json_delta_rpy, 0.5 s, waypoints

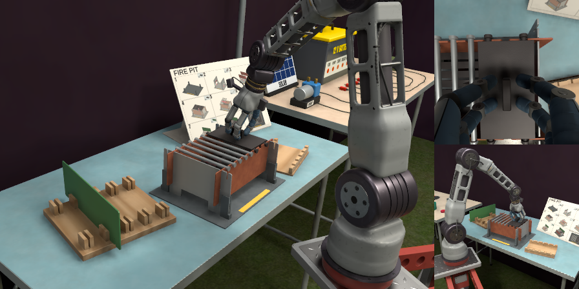R 393 -492 164, 15 -24 -96, -86 -51 -1, 24, tips 18 -20 146, 18 20 146, -18 21 146, -18 -21 146. Base. Camera 972 585 681, -39 -82 -42, -91 41 6

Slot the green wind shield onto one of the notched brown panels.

{"arm": {"position": {"x": 23.1, "y": 5.9, "z": 66.2}, "rotation": {"roll": -0.7, "pitch": -0.3, "yaw": -0.5}, "thumb": {"thumb_x": 0.0, "thumb_y": -0.5, "thumb_z": -0.7}, "index": {"index_x": 0.0, "index_y": -0.2, "index_z": 0.0}, "middle": {"middle_x": 0.0, "middle_y": 0.0, "middle_z": 1.0}, "ring": {"ring_x": 0.0, "ring_y": 1.7, "ring_z": 0.1}}, "base": {"forward": 0.1, "left": 0.0, "turn_left": 0.0}}
